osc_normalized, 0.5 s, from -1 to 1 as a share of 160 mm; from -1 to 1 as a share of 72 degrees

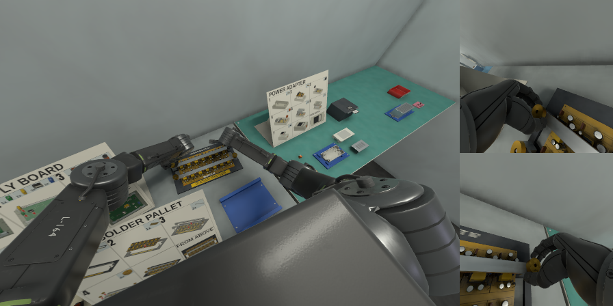R 578 -225 847, 0 0 -100, 86 -50 0, 26, tips 13 19 105, 20 57 105, 5 58 105, -9 36 47, -18 35 43. L 575 78 847, 0 0 -100, -40 -92 0, 20, tips 12 -23 104, 20 -55 105, 5 -56 105, -8 -34 53, -18 -33 48. Base. Camera 121 -29 1499, 52 -23 -83, -40 -92 0

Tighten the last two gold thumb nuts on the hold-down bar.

[-0.011, -0.012, -0.005, 0.001, 0.004, 0.793, 0.15, 0.000, -0.020, -0.005, 0.000, 0.025, 0.006, 0.000, 0.023, -0.001, 0.001, -0.015, 0.036, -0.003, -0.006, 0.021, -0.015, -0.007, 0.001, -0.002, 0.006, -0.749, 0.91, -0.001, -0.014, -0.007, 0.003, 0.014, -0.001, 0.000, 0.014, 0.000, -0.005, 0.001, -0.018, 0.001, 0.000, -0.018, 0.000, 0.000, 0.000]
